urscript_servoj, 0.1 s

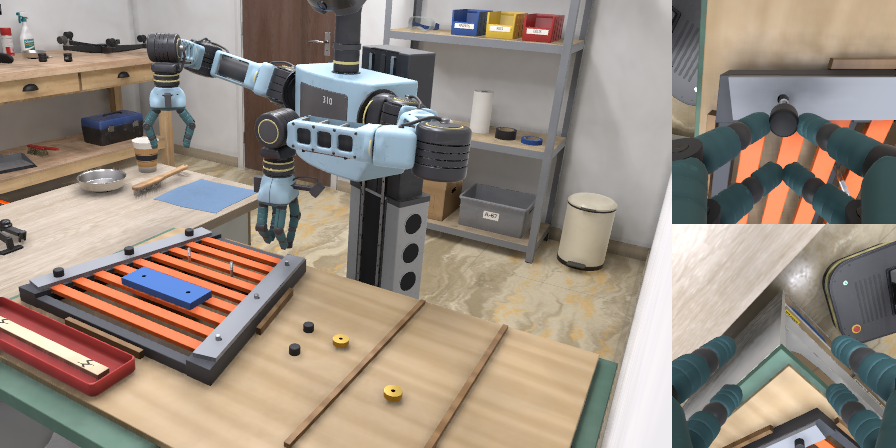R joints 112 64 -93 118 -74 100 75, 400 -240 198, 0 0 -100, -94 34 0, 60, tips 19 -38 131, 19 38 131, -19 37 131, -19 -38 131. L joints 100 68 -96 132 -86 90 100, 362 222 104, 0 1 -100, 80 60 0, 14, tips 18 15 130, 19 -15 130, -19 -8 128, -19 7 128. Torso joints 659. Base. Camera 914 1172 587, -54 -75 -38, -82 57 4
servoj([1.9470, 1.1204, -1.6213, 2.0660, -1.2898, 1.7415, 1.3127]) # right
rq_move(118) # right
set_thumb([0.019, -0.038, 0.131]) # right
set_index([0.019, 0.038, 0.131]) # right
set_middle([-0.019, 0.037, 0.131]) # right
set_ring([-0.019, -0.038, 0.131]) # right
servoj([1.7377, 1.1867, -1.6793, 2.2969, -1.4994, 1.5683, 1.7478]) # left
rq_move(223) # left
set_thumb([0.018, 0.015, 0.130]) # left
set_index([0.019, -0.015, 0.130]) # left
set_middle([-0.019, -0.008, 0.128]) # left
set_ring([-0.019, 0.007, 0.128]) # left
set_torso([0.659])
set_base([0.000, 0.000, 0.0000])

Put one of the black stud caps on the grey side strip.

set_index([0.019, 0.038, 0.132]) # right
set_middle([-0.019, 0.038, 0.131]) # right
servoj([1.7327, 1.1859, -1.6829, 2.2969, -1.5059, 1.5634, 1.7484]) # left
rq_move(255) # left
set_thumb([0.018, 0.009, 0.128]) # left
set_index([0.019, -0.006, 0.127]) # left
set_middle([-0.019, -0.007, 0.127]) # left
set_ring([-0.019, 0.006, 0.127]) # left
set_base([0.000, 0.000, 0.0005])
